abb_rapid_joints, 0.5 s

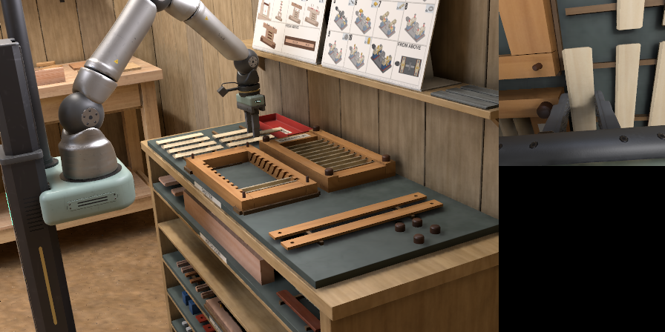R joints -15 37 -4 98 0 45 11, 569 95 78, 0 -5 -100, -1 100 -5, 33. Torso joints 480. Base. Camera -215 -1687 640, 37 87 -33, 91 -42 -8
MoveAbsJ [-14.7,37.1,-4.5,98.4,-0.3,45.0,11.0], vmax, fine, tool0;
g_MoveTo 32.7;
Set_torso [479.9];
Set_base [0.0,0.0,0.0];

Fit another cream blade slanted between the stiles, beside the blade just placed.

MoveAbsJ [-19.5,29.8,-15.4,108.4,-15.1,45.4,16.6], vmax, fine, tool0;
g_MoveTo 0.0;
